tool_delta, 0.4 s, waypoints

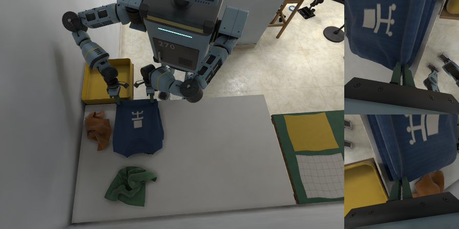R -343 1011 468, 4 89 -45, 6 -45 -89, 6. L -124 1012 484, 3 89 -45, -6 45 89, 7. Base. Camera 1114, 1 94 35, 100 -1 0

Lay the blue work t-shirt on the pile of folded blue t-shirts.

R502488515499500500498 L500512515501500500498 B500500500
